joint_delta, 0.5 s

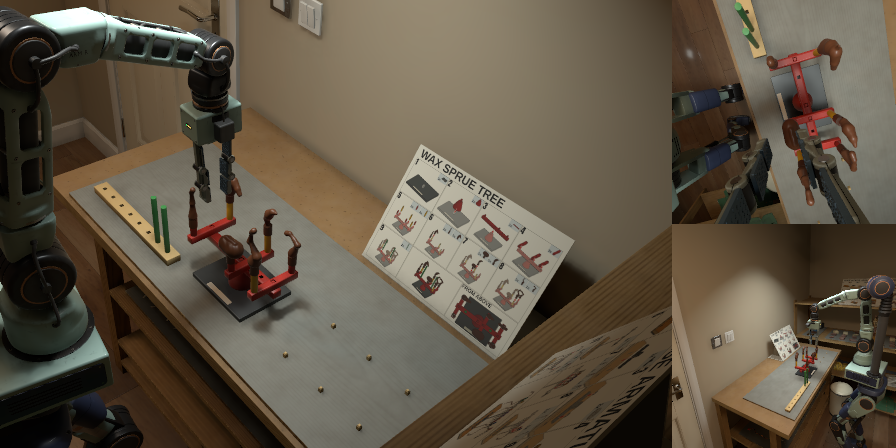R joints -4 2 14 113 -2 65 -81, 393 107 310, 1 -2 -100, 99 16 1, 34. Torso joints 369. Base. Camera -68 -945 1164, 45 63 -63, 85 -53 8

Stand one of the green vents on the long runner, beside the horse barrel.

R394550584490482465698496 B500500500
